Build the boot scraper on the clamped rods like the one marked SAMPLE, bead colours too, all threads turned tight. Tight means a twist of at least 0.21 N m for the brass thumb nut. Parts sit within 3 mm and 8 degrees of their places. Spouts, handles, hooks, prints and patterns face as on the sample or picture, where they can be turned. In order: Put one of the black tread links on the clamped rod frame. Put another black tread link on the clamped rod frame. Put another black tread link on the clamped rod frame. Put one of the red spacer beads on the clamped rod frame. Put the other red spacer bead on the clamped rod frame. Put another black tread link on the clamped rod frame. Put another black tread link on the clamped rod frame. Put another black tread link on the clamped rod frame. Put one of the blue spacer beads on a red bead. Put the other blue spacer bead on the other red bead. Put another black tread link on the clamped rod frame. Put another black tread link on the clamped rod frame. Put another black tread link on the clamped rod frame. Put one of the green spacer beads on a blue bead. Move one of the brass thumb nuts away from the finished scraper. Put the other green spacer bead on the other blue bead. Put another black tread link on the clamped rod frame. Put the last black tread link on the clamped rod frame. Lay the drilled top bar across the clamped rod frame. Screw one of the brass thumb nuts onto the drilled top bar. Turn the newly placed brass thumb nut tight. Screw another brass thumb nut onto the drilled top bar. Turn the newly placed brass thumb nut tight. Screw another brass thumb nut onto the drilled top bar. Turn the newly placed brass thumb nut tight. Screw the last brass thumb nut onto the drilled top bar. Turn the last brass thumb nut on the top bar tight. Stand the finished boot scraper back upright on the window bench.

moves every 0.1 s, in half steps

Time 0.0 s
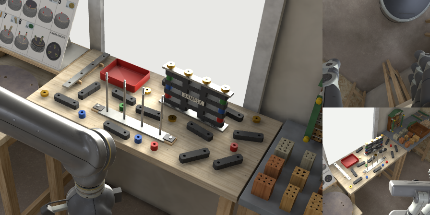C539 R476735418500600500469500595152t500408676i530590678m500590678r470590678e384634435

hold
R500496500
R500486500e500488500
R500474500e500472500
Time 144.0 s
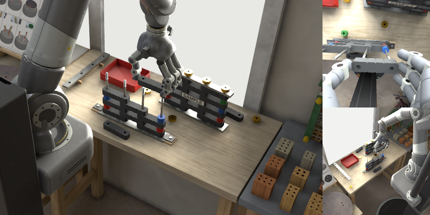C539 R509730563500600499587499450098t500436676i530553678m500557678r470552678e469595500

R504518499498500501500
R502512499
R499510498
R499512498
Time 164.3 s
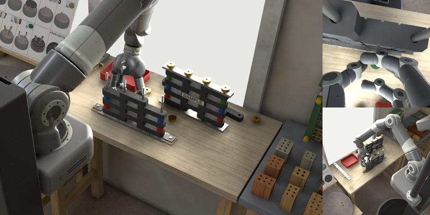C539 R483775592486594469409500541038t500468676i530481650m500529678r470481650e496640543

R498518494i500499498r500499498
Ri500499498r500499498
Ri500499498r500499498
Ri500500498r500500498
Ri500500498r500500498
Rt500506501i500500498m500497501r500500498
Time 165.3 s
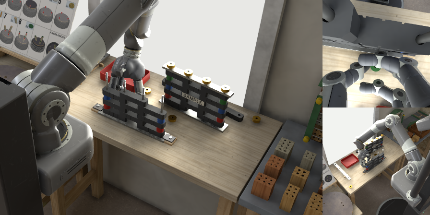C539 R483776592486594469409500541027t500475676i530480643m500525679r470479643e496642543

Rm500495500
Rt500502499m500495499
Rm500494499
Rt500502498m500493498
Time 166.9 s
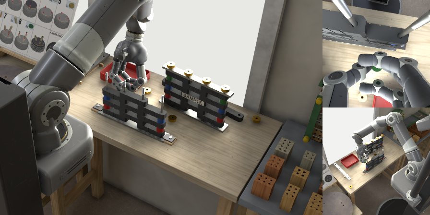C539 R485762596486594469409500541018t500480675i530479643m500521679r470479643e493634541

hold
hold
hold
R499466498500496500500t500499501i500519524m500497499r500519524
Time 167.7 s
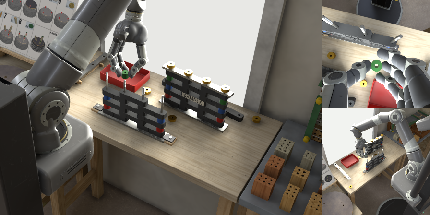C539 R485741597489594468405500532020t500478677i530511677m500521679r470511677e489624534

R474400482499482498500i500497501r500497501
R451436464499482498500i500495500r500495500
R436476453498486501500t500506498i500499499m500496498r500499499
R445506459498492501500t500511496i500498498m500493498r500498498
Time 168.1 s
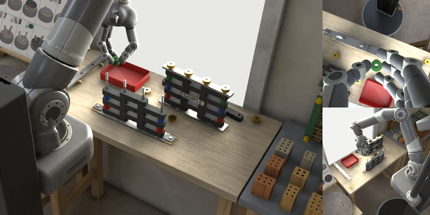C539 R475726590493594467402500520020t500478677i530508678m500521679r470508678e481612526

R463520473498496501500t500514495i500497498m500492497r500497498
R482516489t500512496m500490497
R495504496m500488496
Rt500508497m500486496
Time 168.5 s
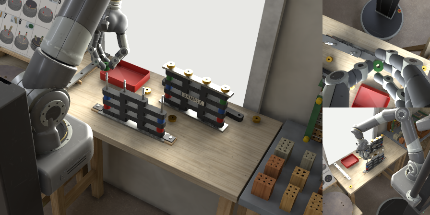C539 R470729586494594466402500518018t500483675i530505676m500524679r470505676e480611526

Ri500499500
R500502500499498498500r500499500
R501504502494496495500
R501504502489496491500
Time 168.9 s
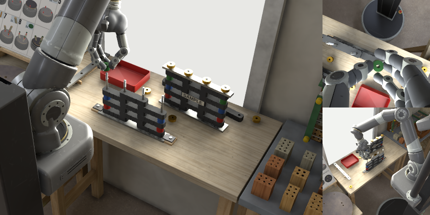C539 R470729586496593464401502517018t500483675i530505676m500524679r470505676e479611527

R501506502485496489500
R503506500485494489500
R501508502491496491500
R500510500
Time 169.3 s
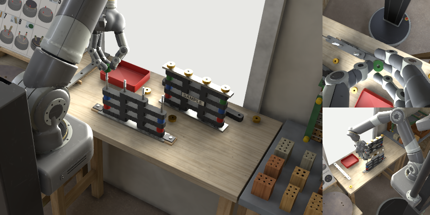C539 R470731586504590456401510513018t500483675i530505676m500524679r470504676e477615534

R500512500500500500500m500485495
R502512499
hold
R500504500
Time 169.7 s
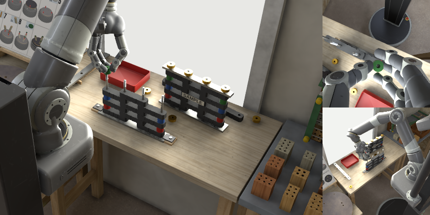C539 R470732586504589456401510513017t500483675i530505676m500523679r470504676e477616535

R500504500
hold
R500508500
R502530499503500500500
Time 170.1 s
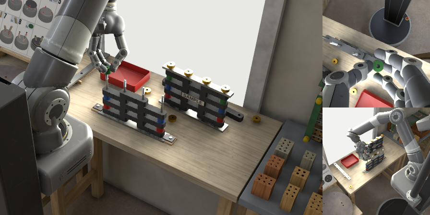C539 R470733586504590456401510513017t500482675i530505676m500523679r470504676e477616535

R502552499507500500500
R502550496518498497500
R502538493531496495500e510474463
R500528490535496494500
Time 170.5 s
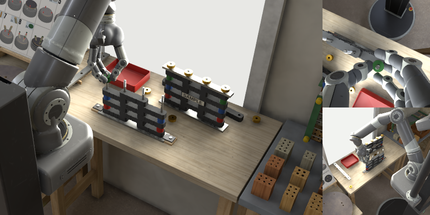C539 R470743586506594467401511513018t500482675i530505676m500524679r470504676e479615532

R500526493535496497500
R501524494528498497500
R501516494520498497500
R500506497512498499500
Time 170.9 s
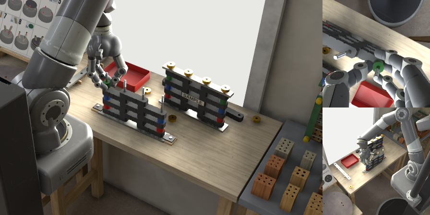C539 R470748585509599488401511513018t500482675i530505676m500524679r470504676e479610525

R502502499504500499500
hold
hold
R502504499
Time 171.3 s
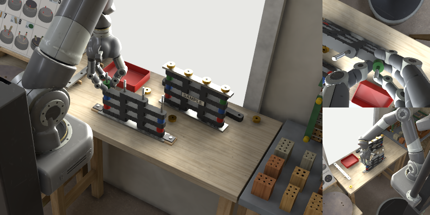C539 R470748585509599489401511513018t500482675i530505676m500524679r470504676e479609525

R502508499
R500508500t500507498m500484495
hold
R502500499
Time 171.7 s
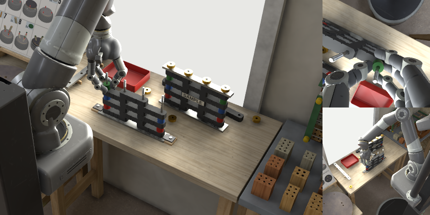C539 R470750585509599489401511513018t500482676i530505676m500523679r470504676e479610525

hold
Rt500506498m500488496
Rt500502499m500496499
Rt500499500i500501500m500501500r500501500
Rt500498500i500503500m500502500r500503500
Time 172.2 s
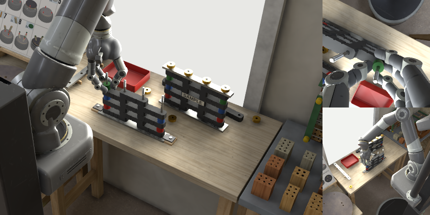C539 R470750585509599490401511513021t500481676i530505676m500525679r470505676e479610525

Rt500496500i500504500m500503500r500504500
Rt500495500i500505500m500503500r500505500
Rt500488500i500517501m500510499r500517501
R498500501t500487500i500523502m500510499r500523502
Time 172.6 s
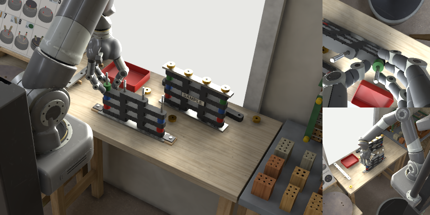C539 R470750585509599490401511513035t500473676i530516677m500532679r470516676e479610525

Rt500490500m500506499
Rm500499499r500512501
Ri500505500
Rm500497500
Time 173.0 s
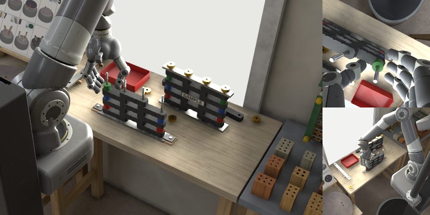C539 R470750585509599490401511513044t500466676i530531678m500533678r470532678e479610525

R500494500
R500466500
R502432499
R500404497
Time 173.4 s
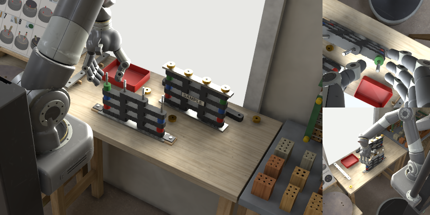C539 R470739585509599490401511513043t500466676i530532678m500532678r470532678e476606521

R503394498
R519402499
R542422497500500503500
R574472493
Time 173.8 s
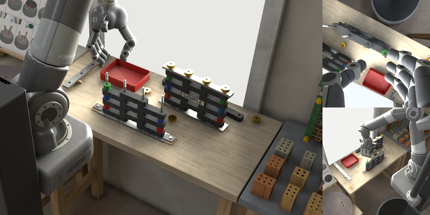C539 R477720584509599491401510513043t500466676i530532678m500532678r470532678e470598509

R599520490502500503500
R609542490504500505500
R608544488505500504500e561528495
R607542486504500502500e562530494
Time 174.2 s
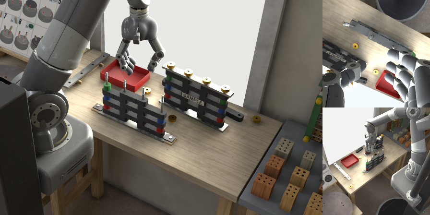C539 R500729582505600493401506513043t500466676i530532678m500532678r470532678e481602507

R607542486504500502500
R606544489505502504500
R601550488507500502500
R575572490507500502500
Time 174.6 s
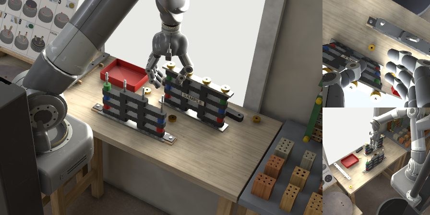C539 R523740579502600497401503513043t500466676i530532678m500532678r470532678e495610506

R544592495505500504500
R519600499504500502500
R503594500
R497576500
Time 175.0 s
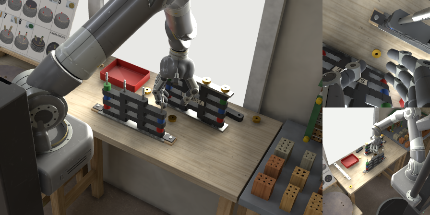C539 R527761579500600499401500514043t500466676i530532678m500532678r470532678e506622511

R496556501503500500500
R497530500
R499508498502500499500
hold
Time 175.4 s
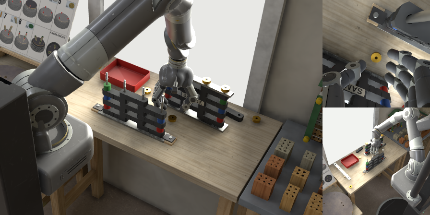C539 R527767579500600500401500514043t500466676i530532678m500532678r470532678e508626513

hold
R498516501
R498534501
R500540500
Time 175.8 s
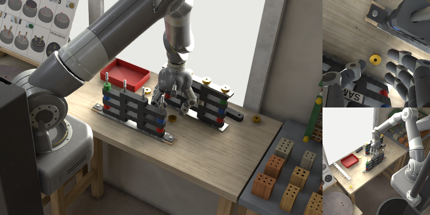C539 R526771579500600500401500514043t500466676i530532678m500532678r470532678e509628515

R502536499
R499526498
R500518500
hold
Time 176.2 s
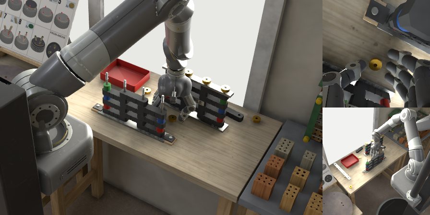C539 R527777579500600500401500514043t500466676i530532678m500532678r470532678e510632517

R500502500
hold
hold
Rt500504500i500496500m500495500r500496500
Rt500511500i500489500m500489500r500489500
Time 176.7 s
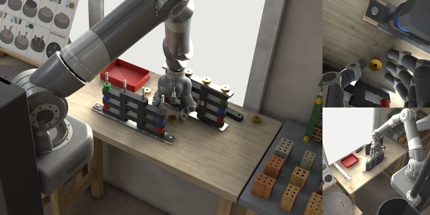C539 R527777579500600500401500514042t500466676i530531678m500531678r470531678e510632517

Rt500503500i500499500m500498500r500499500
Rt500502500i500498500m500497500r500498500
Rt500501500r500499500
Rt500505499i500497500m500496500r500496500
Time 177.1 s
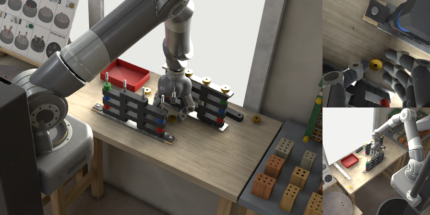C539 R527777579500600500401500514031t500471676i530527678m500526678r470527678e510632517

Rt500504500r500497500
Rt500504500i500495500m500496500r500496500
Rt500501500i500499500m500499500r500499500
Rt500503499m500497499r500499500
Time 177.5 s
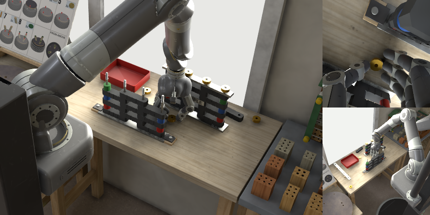C539 R527777579500600500401500514026t500474676i530523678m500524679r470523678e510632517

Rt500504498i500500499r500499499
R500504500t500505498i500498499m500495498r500498499
R500508500m500495499
Rt500504499
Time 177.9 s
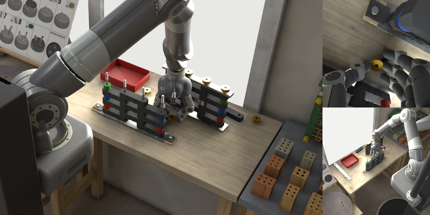C539 R527777579500600500401500514024t500476675i530522677m500523678r470521677e511632517

R500498500m500496499r500499500
R500466500
R500428500m500495499e485460466
R501400494
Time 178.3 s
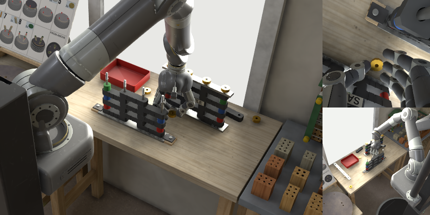C539 R527769579500600500401500514024t500476675i530522677m500524678r470520677e509628514

R508392484500506500500
R523404463500526500500
R538426437500546503500
R550456416500564503500
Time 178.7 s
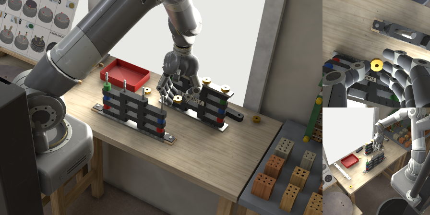C539 R531749571501600500405500532024t500476675i530522677m500524679r470520677e502615502

R556482407498574501500
R558504406500578500500
R556520407500574500500
R547550421498558501500
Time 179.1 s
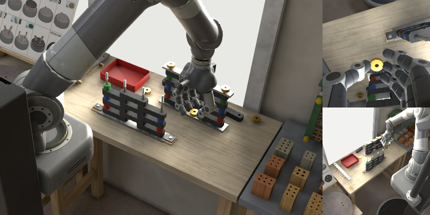C539 R544749550500600500439500579024t500476675i530522677m500524679r470520677e500611494

R535580442498540501500
R520594470500520500500
R507590490
R499574498499500498500
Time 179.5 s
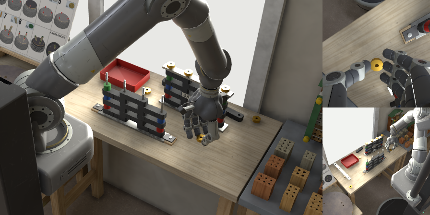C539 R549768542499600500455499589024t500476675i530522677m500524679r470520677e510621496

R497556502
R498534501
R500518500
hold
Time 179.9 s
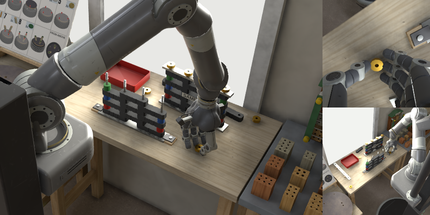C539 R549777542500600500455500589024t500476675i530522677m500524679r470520677e513626499

hold
hold
hold
Rt500501500m500497499
Rt500501500m500499500
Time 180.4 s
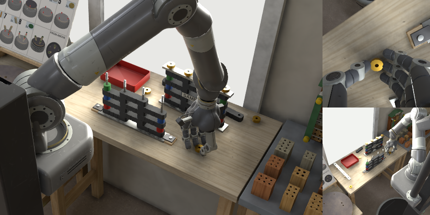C539 R549777542500600500455500589025t500476675i530522677m500524679r470520677e513626499

Rt500499500i500502500m500502500r500502500
Rt500497500i500503500m500503500r500503500
R500500500t500496500i500505500m500504500r500505500
Rt500492500i500508500m500507499r500509500
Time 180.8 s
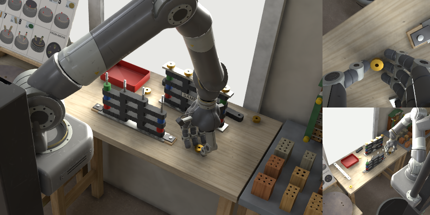C539 R549777542500600500455500589031t500473676i530526677m500528679r470524677e513626499

Rt500493500
Rt500494500i500505501r500506501
Rm500501500
hold
R500490500r500501500
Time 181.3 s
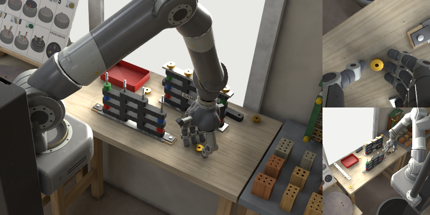C539 R549777542500600500455500589043t500466676i530532678m500532678r470531678e513626499

R500472500
R500452500
R499440498
R500450500
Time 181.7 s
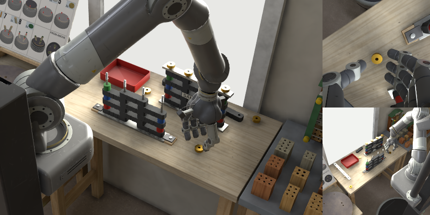C539 R549767542500600500455500589043t500466676i530532678m500532678r470532678e509620496

R498478501
R500498500500500500500
hold
hold
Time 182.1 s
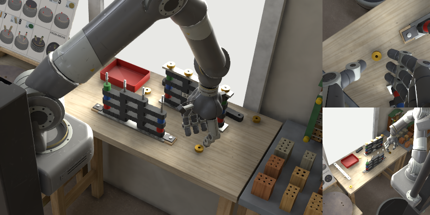C539 R549764542500600500454500589043t500466676i530532678m500532678r470532678e507618495

R500468500500508500500t500499500i500501500r500501500
R501434502500518500500
R499410508500532500500
R497402522500542500500e452458493
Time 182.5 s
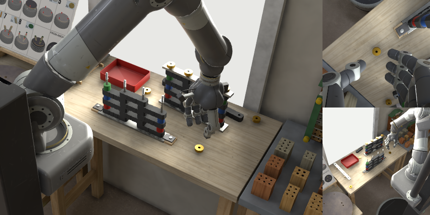C539 R549752543501600500468500595043t500465676i530532678m500532678r470532678e500611494

R497408547500550500500e457468509
R497422567500556503500
R497438587500558503500
R495452595500558500500
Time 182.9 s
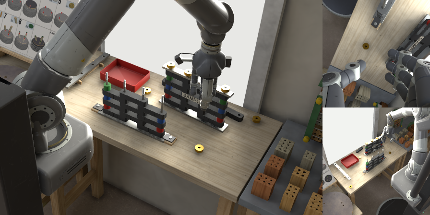C539 R548734557500600500509500600044t500465676i530533678m500532678r470533678e493607499

R494460601500556500500
R494464601500552500500
R494470594500544500500
R494476584500534500500
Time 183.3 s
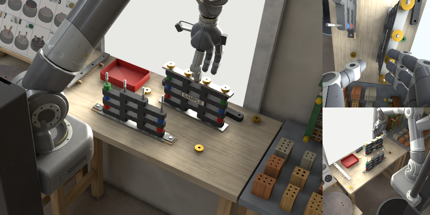C539 R547726578500600500547500588044t500465676i530533678m500532678r470533678e491610511

R496488565500522500500
R497500547502512499500
R499504523
hold
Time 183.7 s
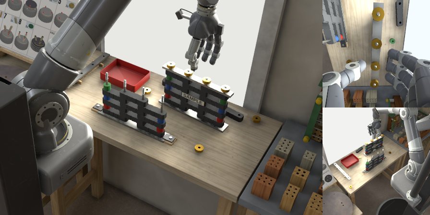C539 R546725589500600500557500582044t500465676i530533678m500532678r470533678e492614518

hold
hold
R498520501
R498540501
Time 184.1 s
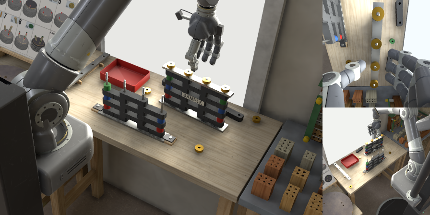C539 R546726589500600500557500582044t500465676i530533678m500532678r470533678e492614518

R501556502
R500562500
R499562498
R500556500
